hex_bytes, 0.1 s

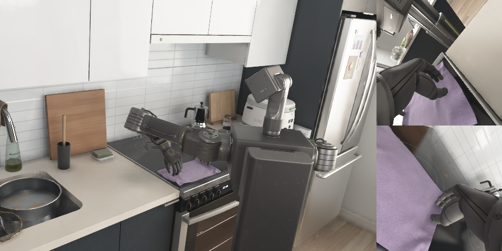R 178 796 1731, 11 98 13, -69 -2 73, 24, tips 13 21 105, 18 58 105, 3 58 106, -10 58 102, -23 60 92. L 10 796 1580, 13 98 12, -71 1 71, 22, tips 13 -23 104, 17 -57 105, 3 -59 105, -10 -59 102, -23 -60 92. Camera 1739, 4 33 94, 99 -11 0

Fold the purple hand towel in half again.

80A7FD833800800800B2A8008008008008008008008008008008008008008008008077FE836800800800B35800800800800800800800800800800800800800800800
